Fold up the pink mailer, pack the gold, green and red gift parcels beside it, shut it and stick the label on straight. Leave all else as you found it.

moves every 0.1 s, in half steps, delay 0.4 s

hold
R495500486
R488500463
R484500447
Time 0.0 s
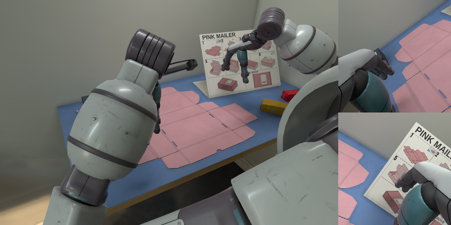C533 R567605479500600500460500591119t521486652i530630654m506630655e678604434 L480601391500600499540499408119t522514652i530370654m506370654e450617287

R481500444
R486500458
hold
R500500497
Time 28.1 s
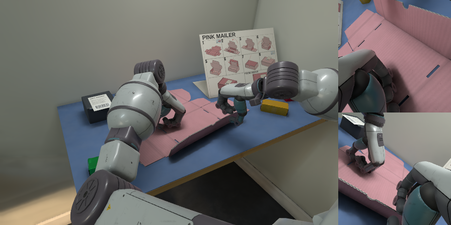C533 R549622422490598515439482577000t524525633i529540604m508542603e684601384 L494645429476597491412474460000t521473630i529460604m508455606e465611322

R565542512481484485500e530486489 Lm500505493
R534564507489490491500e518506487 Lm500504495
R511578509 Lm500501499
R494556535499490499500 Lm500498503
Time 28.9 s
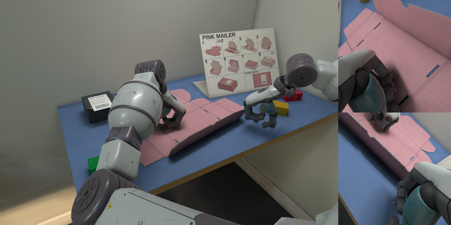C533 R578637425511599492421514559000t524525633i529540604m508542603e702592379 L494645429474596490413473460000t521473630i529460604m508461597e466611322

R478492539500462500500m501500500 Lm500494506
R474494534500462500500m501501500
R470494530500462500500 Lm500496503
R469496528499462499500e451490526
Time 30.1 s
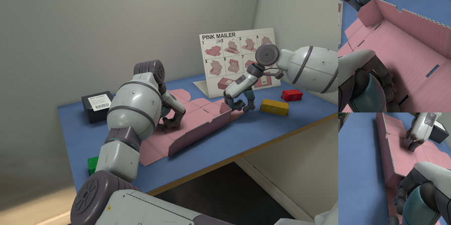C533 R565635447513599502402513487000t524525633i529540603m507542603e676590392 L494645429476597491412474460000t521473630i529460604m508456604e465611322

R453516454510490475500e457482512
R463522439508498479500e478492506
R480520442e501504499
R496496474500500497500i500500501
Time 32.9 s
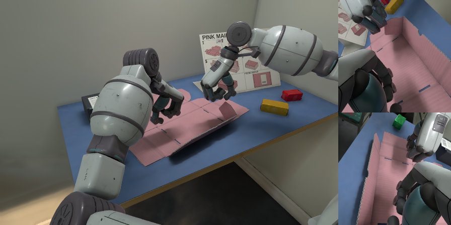C533 R541618436526596505407526476000t524525633i529540603m507542603e653579399 L495627418488599493425486436000t524475633i529460604m508458603e457613310

R490584498 L518502427499486499500
R500582500 L528516412494496503500
R501562499 L531522407490500504500
R499544499 L530522405488502505500
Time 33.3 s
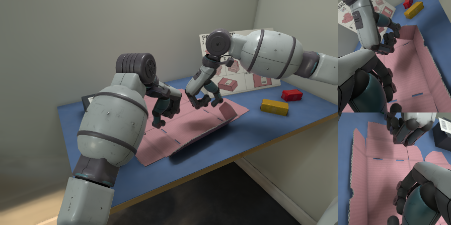C533 R530625434537593502407537493000t524525633i529540603m507542603e640577401 L495621409498600499442498419000t524475633i529460604m508458603e453618297

R499538499e506512495 L530522405488502505500
R501530499 L527530416490500504500
R503518500m501501501 L522542432493500504500
R504518502500500497500m501502502 L513560458494502503500
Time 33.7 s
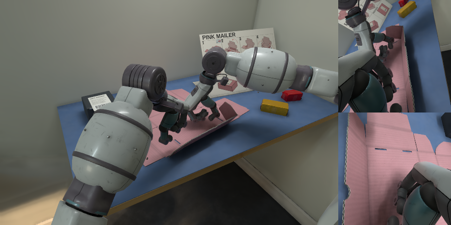C533 R530640434538593501407538495000t524525633i529540603m507542603e639585399 L501624390496600495445494417000t524475633i529460604m508458603e449621283

Rm501503502 L504576483
Rm500504503 L500566500
Rm500505505 L500534503
Rm499506506
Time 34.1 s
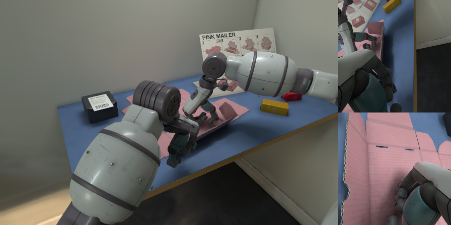C533 R529643434536593502407536495000t524525633i529540603m508541602e639586398 L506630373492599490445488417000t524475633i529460604m508458603e446622271

Rm499506507 L500502503
hold
Rm500503505
R500518500m501502504 L497504503
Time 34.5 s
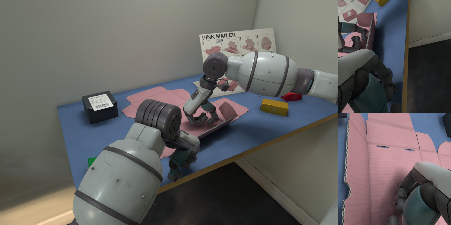C533 R530643434535593503407535495000t524525633i529540603m508542602e640587398 L507641372492599489445487418000t524475633i529460604m508458603e448625265

Rm501501502 L496504504
Rm501500500 L497504506
Rm501500499
Rm501501498
Rm500502498 L499502501
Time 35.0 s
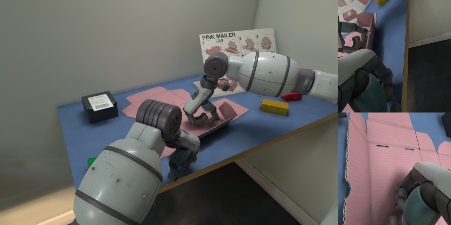C533 R530643434535594503406535495000t524525633i529540603m508543605e640587398 L506641372492599489445486418000t524475633i529460604m508458603e448625265

Rm499503500 L496502501
R506520503m498503503 L473502509499502501500
R504524502m498503506 L447500519497504500500
Rm498504509 L438496532499510499500
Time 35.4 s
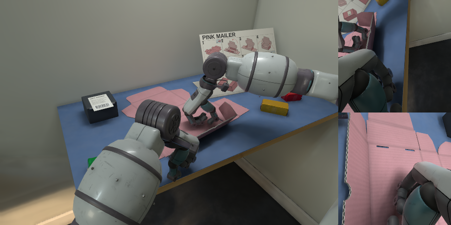C533 R529643433535594503407535495000t524525633i529540603m509541602e640587398 L506641372492599489445486418000t524475633i529460604m508458603e448625265

Rm499504510 L445494544500514500500m500499500
Rm500505509 L459488556500516500500
Rm502505507 L471484564500516500500m499499499
Rm502506503 L487482569500516500500
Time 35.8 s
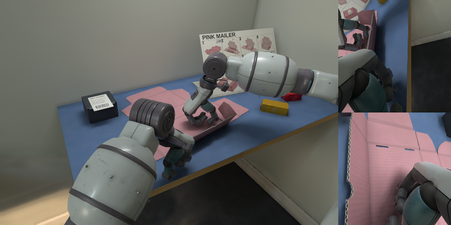C533 R529643434535594503406535495000t524525633i529540603m507542601e640587398 L501641373492599488443486419000t524475633i529460604m508458603e446623265

Rm502506500 L504484570500516500500
Rm502506500 L521488568497516503500m500500501
Rm501505499 L534496564494516505500m501501502
Rm500504501 L547506555489510512500m502501503
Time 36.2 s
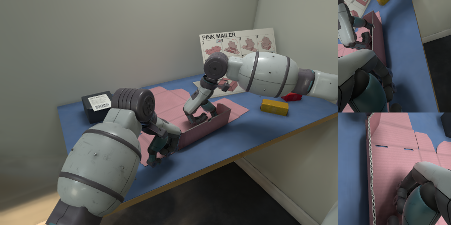C533 R530643434534594503406534496000t524525633i529540603m507542606e640587398 L492638384491599490434486426000t524475633i529460604m508458602e446620273

Rm498502504 L556514544485504519500
Rm497501507 L564522526488502516500m500500499
Rm497501507 L563522510492500510500
Rm497502507 L528496501
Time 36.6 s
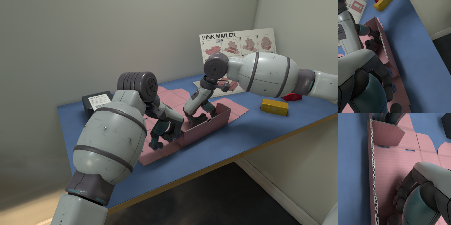C533 R529643433534594504406534495000t524525633i529540603m510544601e640587398 L495635397488599489426484435000t524475633i529460604m507458603e451619291

Rm498502506 L490460501
Rm500502504 L472434499506500495500i500501500
Rm502503501 L478428493509500489500i501501500
Rm503504498 L482422489513500485500
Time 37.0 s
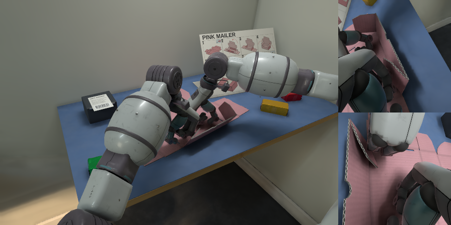C533 R529643434534594503406534496000t524525633i529540603m507542604e640587398 L509638403478596480427470438000t524475633i529460603m508458603e458618305

R506524497 L486424488514500482500i500499500
Rm502504499 L492452494508500488500i499499500
L496486501
Rm500503503 L498504504
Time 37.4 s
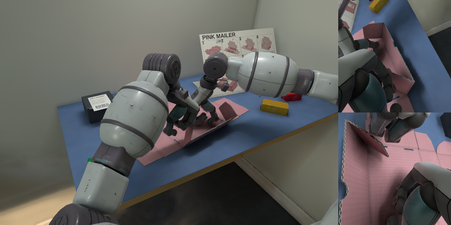C533 R529643434534594503406534496000t524525633i529540603m507541605e640587398 L505626402481597484426475437000t524475633i529461604m508458603e455615305

Rm498502506
Rm497502508
Rm497502508
Rm498502508
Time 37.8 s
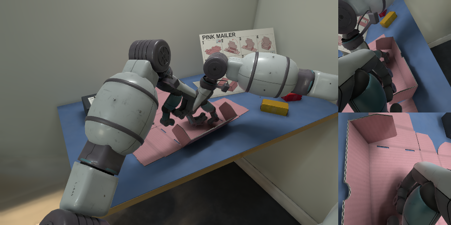C533 R529643433534594503406534495000t524525633i529540603m510543600e640587398 L503615400489599491425486436000t524475633i529460603m508458603e452613302

Rm499503505 L501504504
Rm501503501
Rm502504498
Rm503504498 L497502503
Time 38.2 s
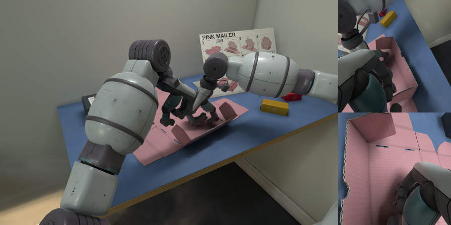C533 R529643434534594503406534496000t524525633i529540603m507542604e640587398 L503615400489599491425486436000t524475633i529460603m508458603e452613302

Rm503504498
R506528500 L485506513504500499500
R506534503m500502502 L457514536511496498500
R507538505m498501506 L435522553514494498500
